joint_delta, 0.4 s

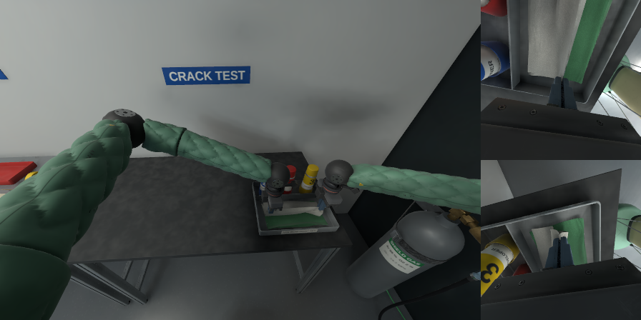R joints 67 74 -88 126 -109 77 -36, 564 -383 69, 0 0 -100, -100 0 0, 2. L joints 88 11 -110 110 80 -71 12, 562 -163 68, 0 0 -100, -100 -1 0, 2. Torso joints 747. Base. Camera 148 -11 696, 77 -4 -64, -6 -100 0

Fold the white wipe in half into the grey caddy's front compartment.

R462514482521454469520501 L473489478518458508541501 B500500500
